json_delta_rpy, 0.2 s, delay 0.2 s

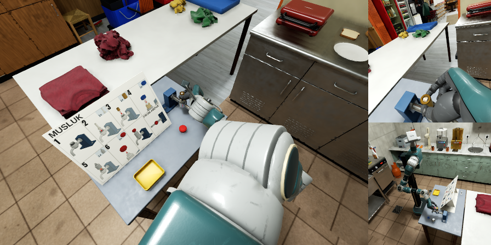R 375 -499 161, 76 -5 -65, -5 -100 1, 8, tips 15 31 124, 15 63 126, 6 44 69, -10 40 61, -21 40 55. Base. Head -57 57. Camera 88 -64 728, 29 -45 -84, -84 -54 0

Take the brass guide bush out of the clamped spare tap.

{"arm": {"position": {"x": -27.8, "y": 3.6, "z": 0.5}, "rotation": {"roll": -0.1, "pitch": -0.1, "yaw": -5.8}, "grip": 0.00, "middle": {"middle_x": 0.0, "middle_y": 0.1, "middle_z": -1.4}, "ring": {"ring_x": 0.0, "ring_y": 0.5, "ring_z": -1.6}, "little": {"little_x": -0.3, "little_y": 0.8, "little_z": -1.0}}}
